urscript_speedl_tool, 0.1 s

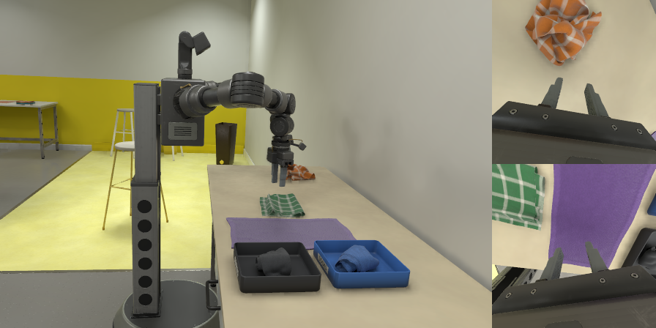R 138 383 1432, 0 100 1, 47 1 -88, 43. L 236 426 2109, 25 97 3, 60 -14 -79, 43. Base. Camera 1385, 1 22 98, 100 -5 0

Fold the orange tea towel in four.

speedl(in_tool([0.000, 0.000, 0.000, 0.00, 0.00, 0.00]), a=5) # right
rq_move(155) # right
speedl(in_tool([0.114, 0.010, 0.057, -0.07, 0.21, -0.17]), a=5) # left
rq_move(159) # left
set_base([0.000, 0.000, 0.00])
